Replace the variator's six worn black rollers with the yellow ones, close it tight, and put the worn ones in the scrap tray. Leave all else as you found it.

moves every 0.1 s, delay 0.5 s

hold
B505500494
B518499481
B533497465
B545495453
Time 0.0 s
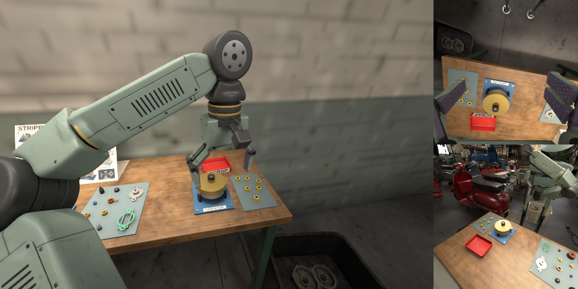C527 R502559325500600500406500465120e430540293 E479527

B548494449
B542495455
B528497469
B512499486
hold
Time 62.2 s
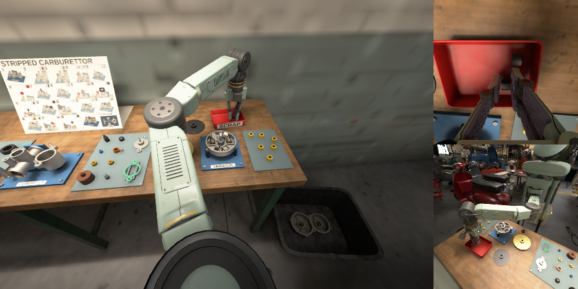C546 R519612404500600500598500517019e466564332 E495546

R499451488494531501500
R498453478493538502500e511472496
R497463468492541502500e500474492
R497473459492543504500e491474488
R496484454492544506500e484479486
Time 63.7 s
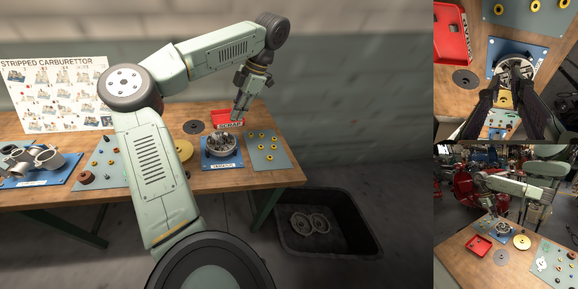C546 R515582362471596495521501402019e457540320 E495546

R500501500
hold
R499501500
R498504500
R498508500
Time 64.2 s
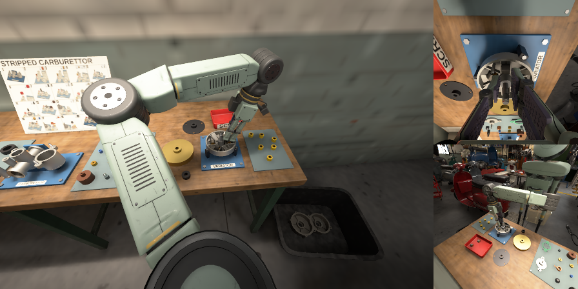C546 R511597356468595497509500400019e449546318 E495546

R498508500
R498505500e499495497
Re500493497
R500500500500500500493
hold
hold
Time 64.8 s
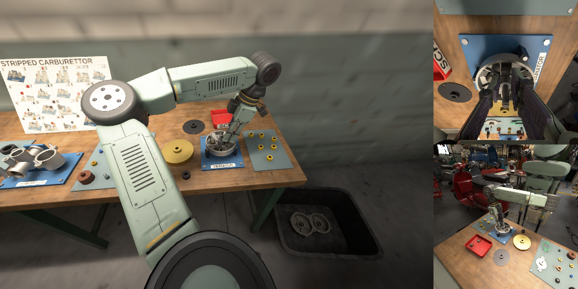C546 R510600356468595497509500400019e449547318 E495546

hold
hold
R500500500500500500496
R501498500
R504486500
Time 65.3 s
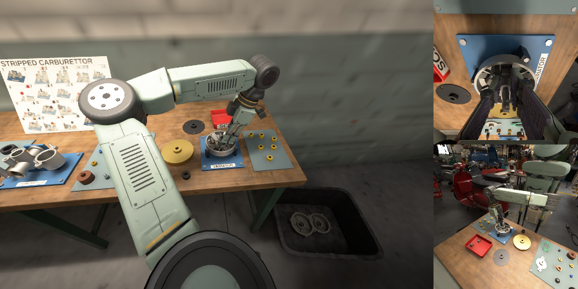C546 R509601356468595497509500400015e448546317 E495546

R507471501500501500500
R511458504500503499500
R512455510500507499500
R506471528500520496500
R499489547500533493500
R494502555498540491500
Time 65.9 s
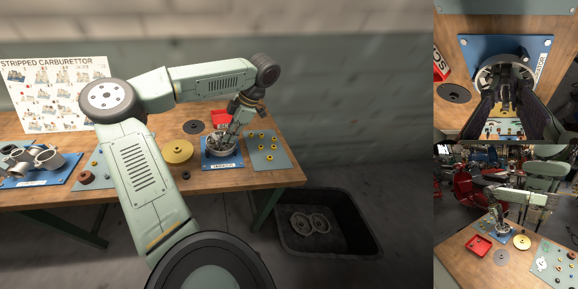C546 R510599356468595497509500400015e449545317 E495546

R494506552497543491500
R495510551496546491500
R495517550495546492500
R495527548494545493500e513516513
R496535541494541495500e517516514
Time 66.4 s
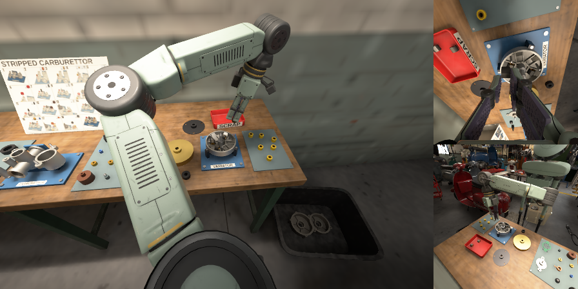C546 R514582368474597505479499402015e454541319 E495546

R497535528495532497500e514518512
R499533515497522499500
R499520505499511500500
R500508501500504500500
hold
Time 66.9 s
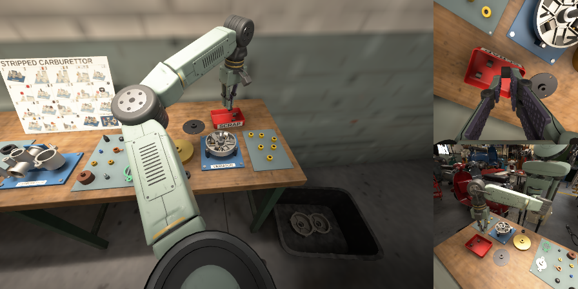C546 R511589395496600505414499449015e458553325 E495546

R500500500
R500501500
R500506499
R500511498
R500516498
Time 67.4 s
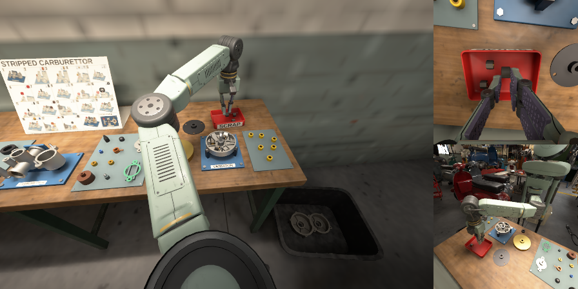C546 R511602403500600500402500482015e462559329 E495546

R500517499
R500514500
R500511500
R499508500
R499505500
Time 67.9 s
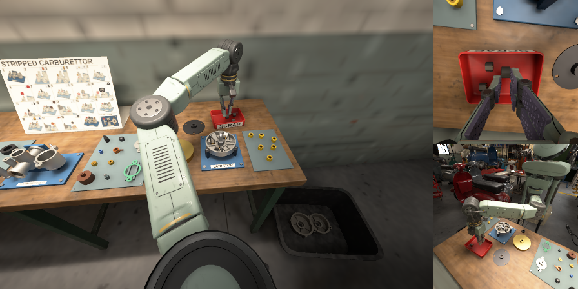C546 R511605403500600500402500482015e461561329 E495546

R500502500
hold
hold
R500500500500500500510
R500500500500500500504
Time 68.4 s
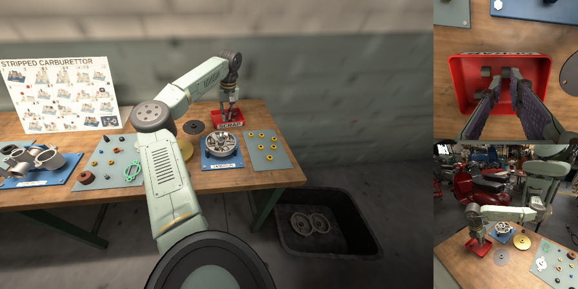C546 R510612402500600500402500482015e459564329 E495546

R500499500
R500498500
R500490500499499500500
R500477500499496499500
R499464497498488499500
R496454492495478499500
R493453483494470497500e499472492
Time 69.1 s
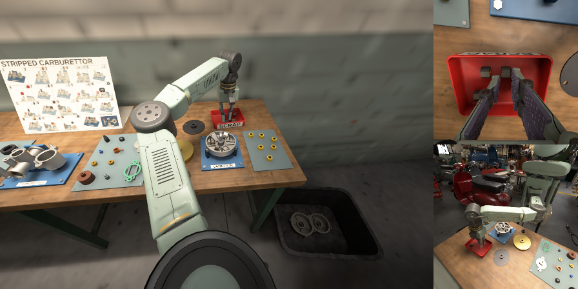C546 R511612402500600500402500482019e459564329 E495546

R489456472493465496500e484471483
R483467462493462494500e466479475
R481480455493460493500
R479490450494459492500
R478496447495460492500
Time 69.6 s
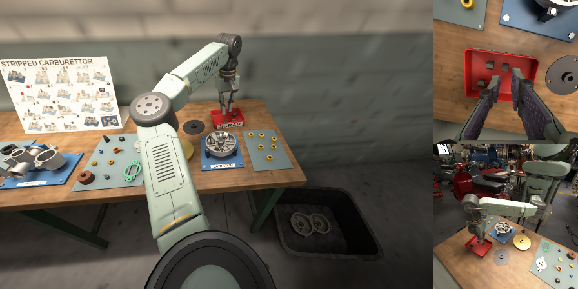C546 R510597401501600496406500465019e462557329 E495546

R478500446496464491500e445508446
R479501446497467491500e450511441
R485512455498473493500
R497529472499484496500
R506539487499493498500
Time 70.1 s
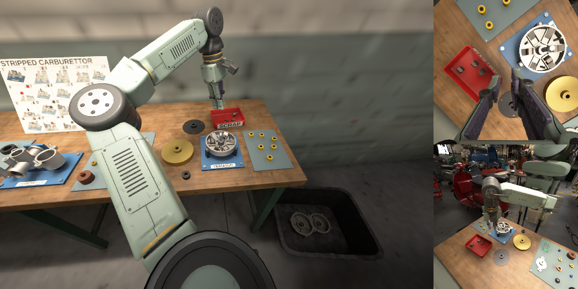C546 R501581380518598492454501411019e441547313 E495546

R508537495499497499500
R506524499
hold
hold
R499500500
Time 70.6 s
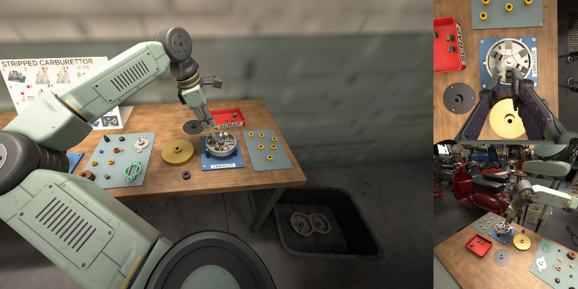C546 R493587356532595503506501400019e418552287 E495546

hold
hold
R502504500
R503508500
R502509500
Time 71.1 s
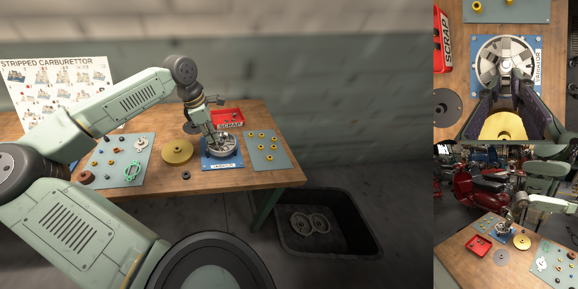C546 R495598355532595503509500400019e417557286 E495546

R501506500
hold
R500501500500500500493
R500500500
hold
hold
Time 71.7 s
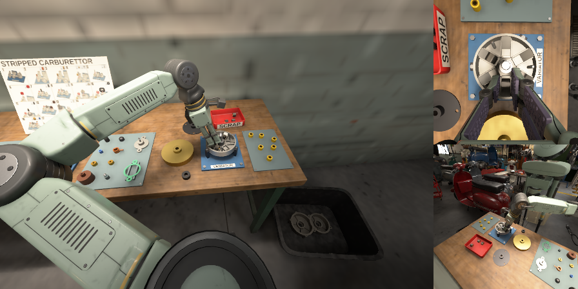C546 R496601355532595503509500400019e417558286 E495546

R500497500
R497486500500500500496
R493473500
R489461500500502500500
R490456505500505501500
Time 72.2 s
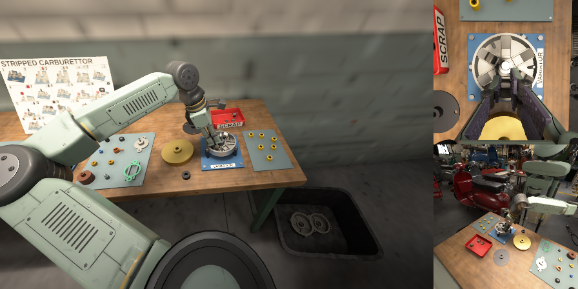C546 R496601355532595503509500400015e417559286 E495546

R502469524500515503500
R515487544500525506500
R521499553500532508500
R522502553503535508500
R523503552505538508500
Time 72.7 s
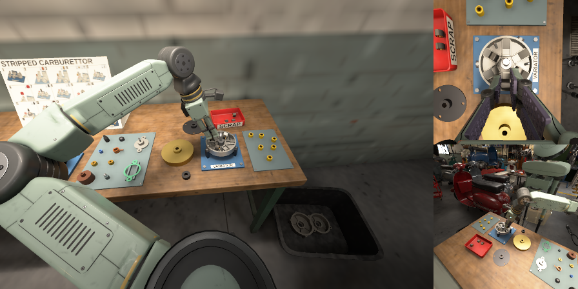C546 R493591355532595503508500400014e417554285 E495546

R522507551506539508500
R522512550508539508500
R521517549509540507500
R518526543508536505500
R516534537508533504500
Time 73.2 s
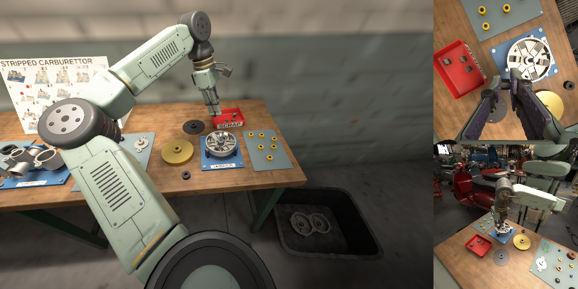C546 R500582376522597490461500408014e438550311 E495546

R510535523507524503500
R505531511505517501500
R501518504503509500500
R500507501
hold
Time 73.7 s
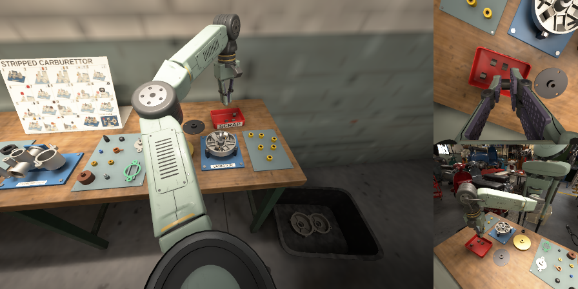C546 R511590402504600493410500457014e468553330 E495546

hold
R500505500
R500511499
R500516499
R500518500
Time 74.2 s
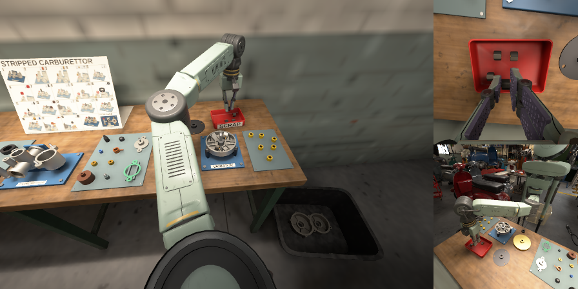C546 R514602409500600500402500483014e469559332 E495546

R500515500
R500511500
R500507500
R500505500
hold
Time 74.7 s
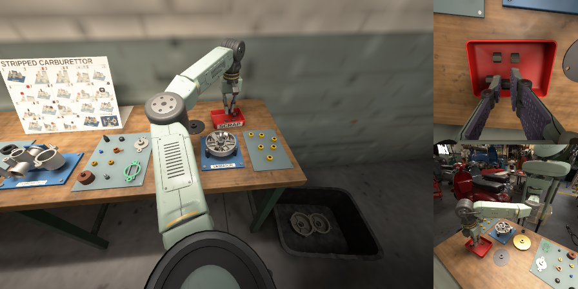C546 R514606408500600500402500483014e468561332 E495546

hold
hold
R500500500500500500510
R500500500500500500504
R500499500
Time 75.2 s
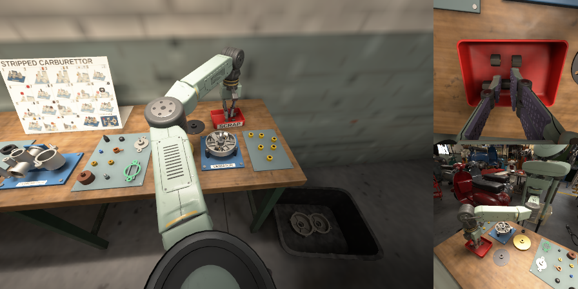C546 R514612408500600500402500482014e467563332 E495546

R500498500
R500490500500501500500
R500477500501502500500
R499464495502504501500
R497453488504507501500
R495452479506510501500
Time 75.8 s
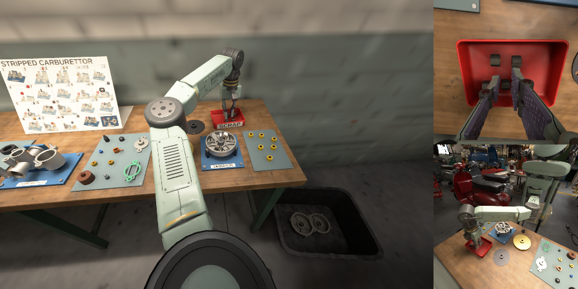C546 R514612408500600500402500482019e467563332 E495546

R492458467506512500500
R490468457506513500500
R488478451507514500500
R487487447507515499500
R485494444507515499500
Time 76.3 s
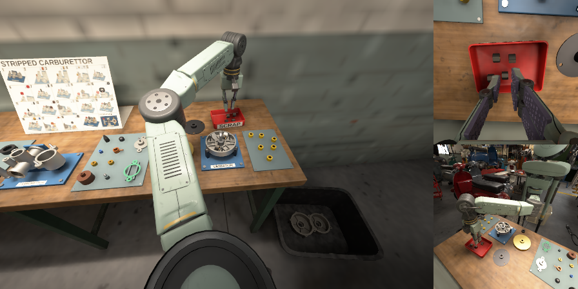C546 R513597406500600504401500489019e465556330 E495546

R485499444506514498500
R486501444505513498500
R486501444505513498500
R486501443504512497500
R490512457502509498500
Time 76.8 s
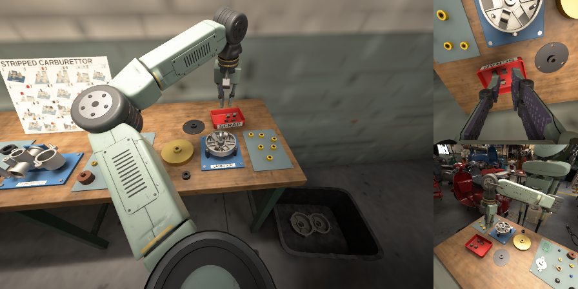C546 R508581383502598518401500514019e442548314 E495546

R497532480501505499500
R502541498500502499500
R503537505499501499500
R502524504
R502511502
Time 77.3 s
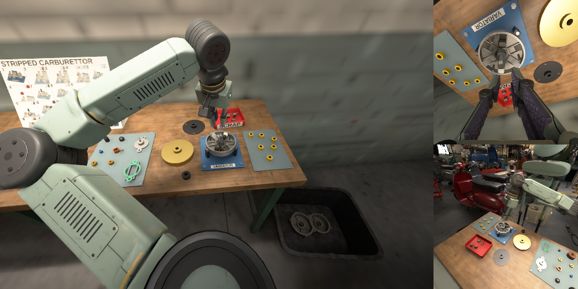C546 R499580352511595529407499538019e420556292 E495546

hold
hold
hold
R500504501
R500507502
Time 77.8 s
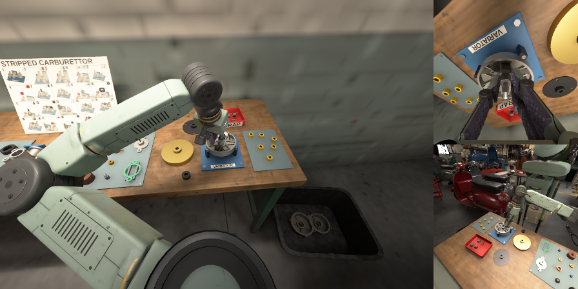C546 R499597348514595529409500542019e416567288 E495546

R501507502
R501505502
R500503501
R500501500500500500493
hold
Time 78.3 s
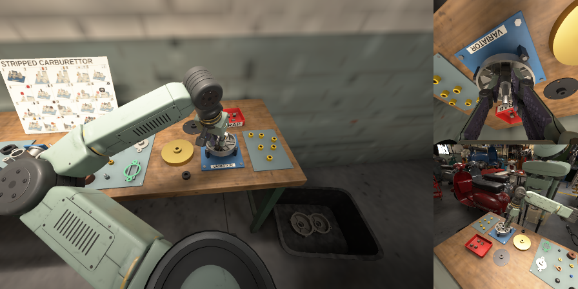C546 R499599349514595529409500542019e416568288 E495546

hold
hold
hold
R500500500500500500496
R500498499
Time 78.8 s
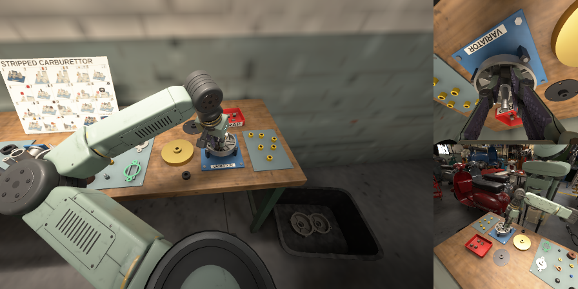C546 R500601349514595529409500542018e416569288 E495546

R498487497
R497473494
R495459490
R495455492
R498467513497495501500
R502483538495490502500
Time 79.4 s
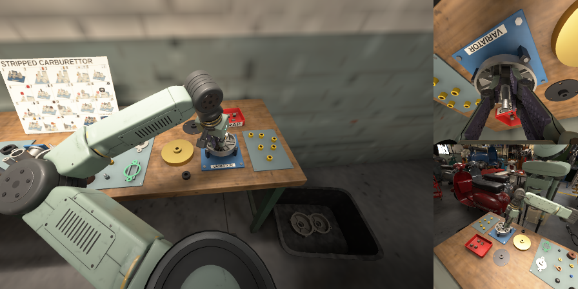C546 R500601349514595529409500542014e416569288 E495546

R505495552493487503500
R505500556493485503500
R505504556493484502500
R504508556493483502500
R504514555492483502500
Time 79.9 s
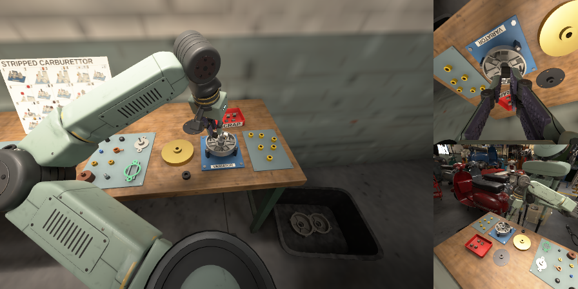C546 R498582349513595528408501540014e418558289 E495546

R504519553492483501500
R503529547493484501500
R502536538495486500500
R502537525496489500500
R501531512498493500500
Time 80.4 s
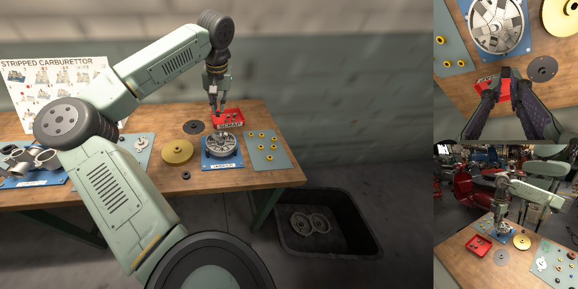C546 R501582378503599515401501513014e437549309 E495546

R500518504
R499506501500499500500
hold
hold
R500506501
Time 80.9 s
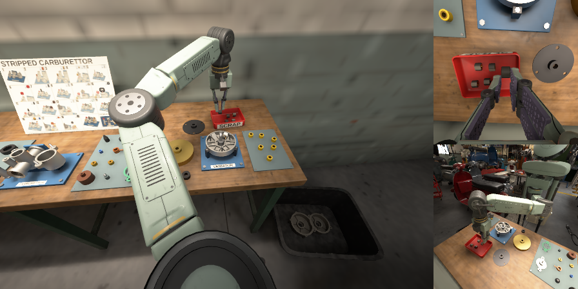C546 R503597400500600500401500486014e455555325 E495546

R500512501500499500500
R500517501
R499517500
R499514500
R500511500
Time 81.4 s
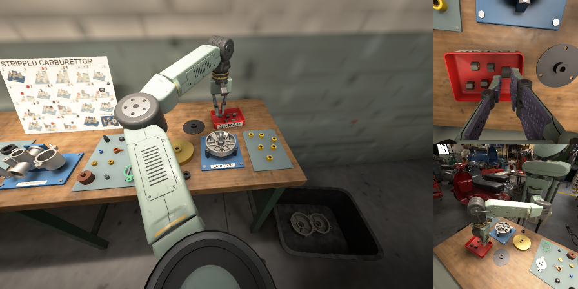C546 R503602401500600500401500483014e455557326 E495546

R501508500
R500505500
hold
hold
hold
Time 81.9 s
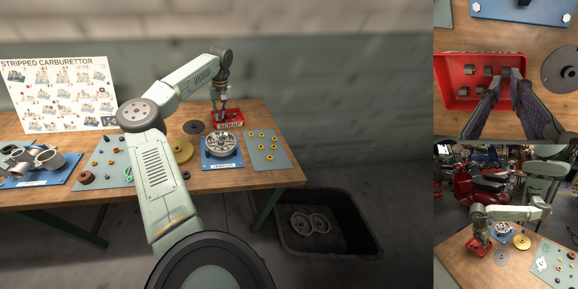C546 R502609401500600500402500482014e454561326 E495546

hold
R500501500500500500510
R500501500500500500504
R500499500
R500497500
R501490500499501500500
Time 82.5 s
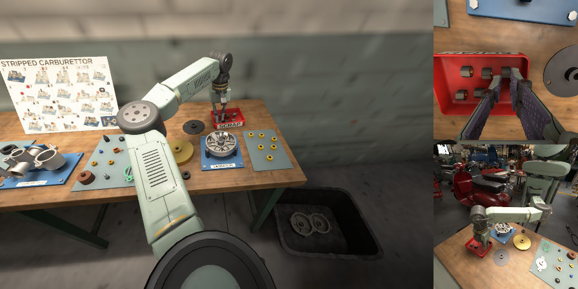C546 R502612401500600500402500482014e453562326 E495546

R501478500499502500500
R500465498497506500500
R500455494494512499500
R502451486491516499500
R505455476490519500500
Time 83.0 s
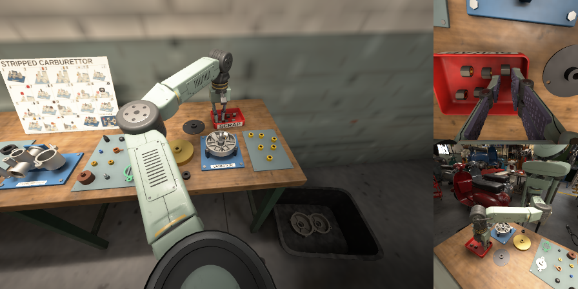C546 R502611401500600500402500482019e453562326 E495546

R506467465489520501500
R507481456488520502500e497481491
R507493450489519503500e490477486
R508499447490518503500e487479484
R505511453492514502500e485489487
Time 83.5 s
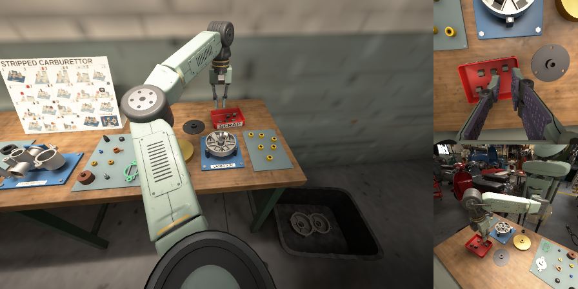C546 R503590397500599489400500502019e460553327 E495546

R501528466494508502500
R498537478496504501500
R496535487
R497525492
R499512497
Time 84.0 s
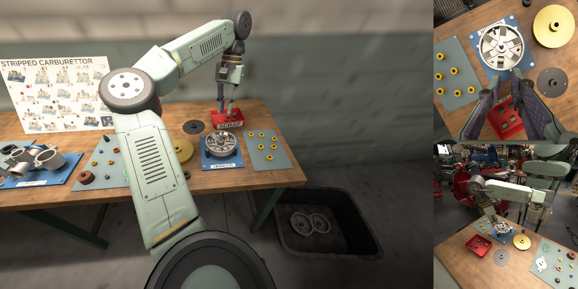C546 R507582372489596474407500537019e457542321 E495546

hold
hold
hold
R499504499
R498508498
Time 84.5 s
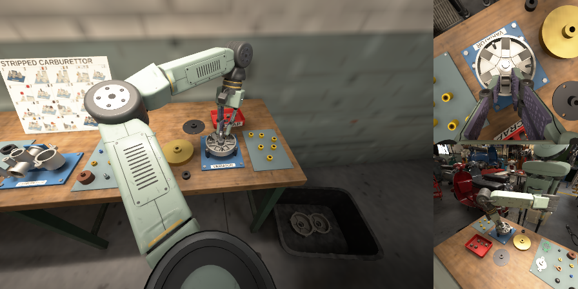C546 R506597362486594470409500543019e449547318 E495546

R498509498
R499506498
hold
R500500500500500500493
hold
hold
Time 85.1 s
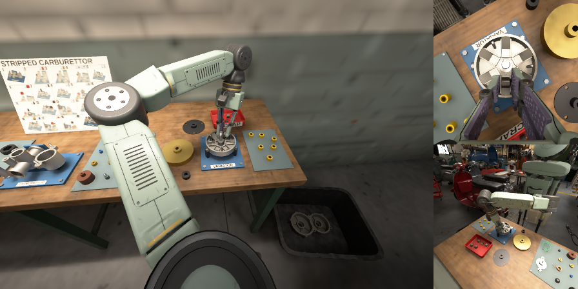C546 R506599362486594470409500542019e448548319 E495546

hold
hold
R500500500500500500496
R500498500
R502487503
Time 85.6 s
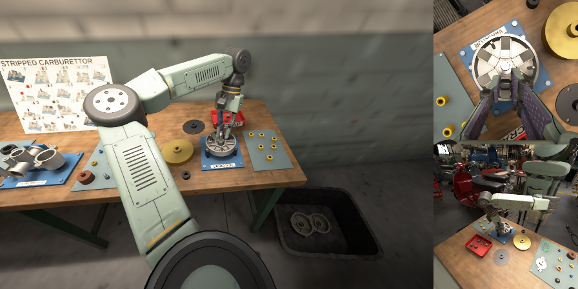C546 R505601362486594470409500542015e448549318 E495546

R503473507
R504460510e516481502
R505456514501499500500e520479502
R503467529504494499500e521486505
R499485543506488498500
R497498551508483497500
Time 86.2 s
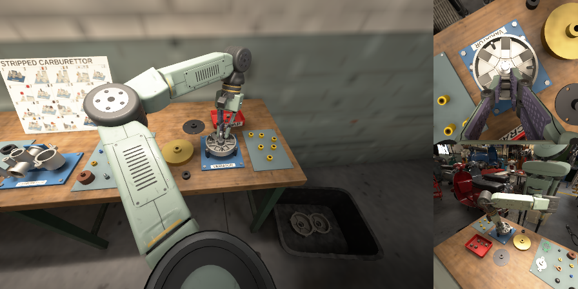C546 R506599362486594470409500542014e449548318 E495546

R497505552511481498500
R496512552513479499500
R496520549512479500500
R497530542512481500500
R498537533511483501500
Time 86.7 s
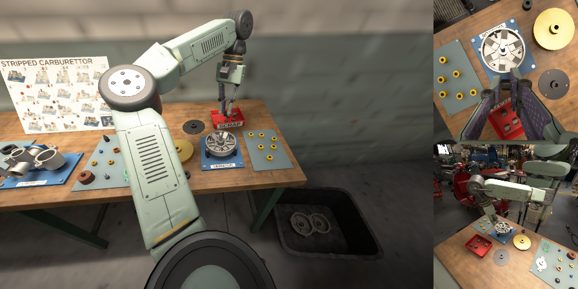C546 R507581375491596473406500534014e459541321 E495546

R498537521509486501500
R499532510506491500500
R499519503503495500500
hold
hold
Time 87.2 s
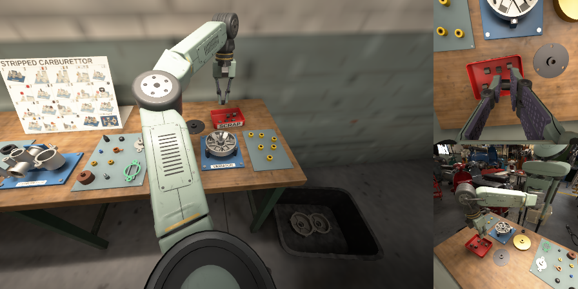C546 R506589401500600491400500497014e467547327 E495546

hold
R500506500
R500512500
R500516500
R500517500
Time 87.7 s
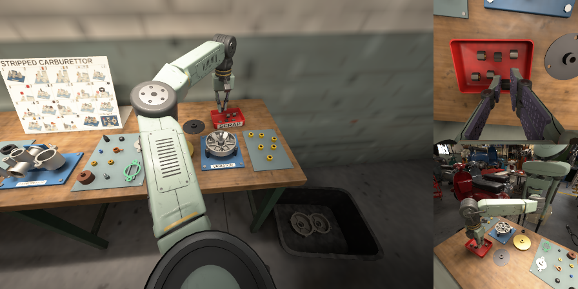C546 R506602407500600500402500482014e464552328 E495546

R500515500
R500511500
R500507500
R500504500
R500502500
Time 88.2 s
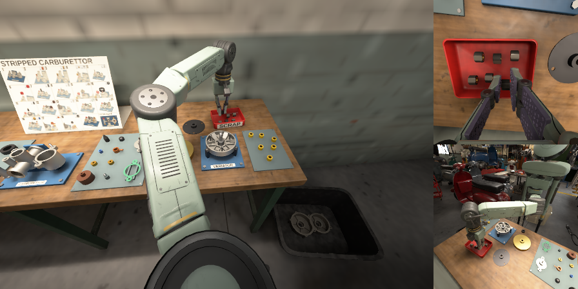C546 R506607407500600499402500482014e463554328 E495546

hold
hold
R500500500500500500510
R500500500500500500504
hold
